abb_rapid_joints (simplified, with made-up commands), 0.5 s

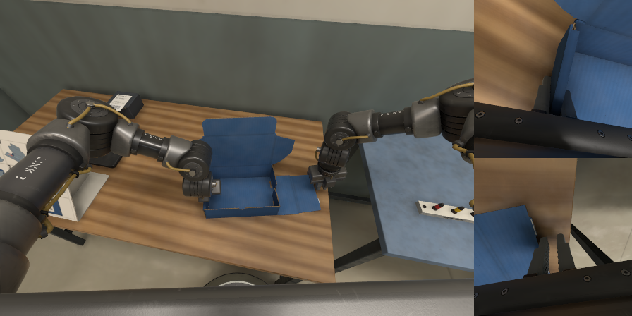R joints 86 33 -126 97 -61 -12 -28, 478 -327 26, 1 -15 -99, 3 -99 15, 14. L joints 77 10 -117 104 -66 -41 5, 474 96 22, 38 2 -93, 3 -100 0, 9. Torso joints 788. Base. Head -2 53. Camera 122 -5 695, 60 -1 -80, -3 -100 0
T_ROB_R: MoveAbsJ [85.8,33.4,-125.5,97.5,-60.8,-12.4,-27.6], v10, fine, tool0;
T_ROB_R: g_MoveTo 13.6;
T_ROB_L: MoveAbsJ [76.9,10.0,-117.4,103.5,-65.8,-41.3,5.1], v10, fine, tool0;
T_ROB_L: g_MoveTo 9.4;
Set_torso [788.4];
Set_base [0.0,0.0,0.0];
Set_head [-1.6,53.5];

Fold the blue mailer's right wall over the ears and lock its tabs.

T_ROB_R: MoveAbsJ [85.4,38.2,-122.7,98.5,-55.2,-8.6,-33.2], v40, fine, tool0;
T_ROB_L: MoveAbsJ [75.9,9.8,-118.7,103.4,-65.0,-45.0,5.6], v20, fine, tool0;
T_ROB_L: g_MoveTo 8.3;
